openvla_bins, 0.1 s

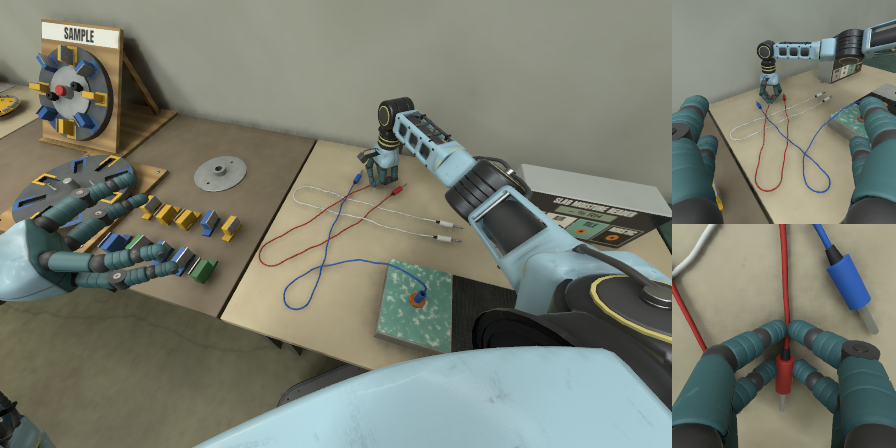R 136 -137 770, -5 60 80, -46 -72 52, 0, tips 19 -5 131, 19 11 131, -19 14 130, -19 -13 130. L -242 -1 307, 78 -40 48, 61 67 -43, 112, tips 19 66 131, 19 -66 131, -19 -66 131, -19 66 131. Base. Camera 561, 0 -58 -81

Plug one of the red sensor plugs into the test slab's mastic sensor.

128 128 128 128 128 128 1 128 131 124 128 124 121 128 124 122 128 132 122 128 128 128 128 128 128 255 128 128 128 128 128 128 128 128 128 128 128 128 128 128 128
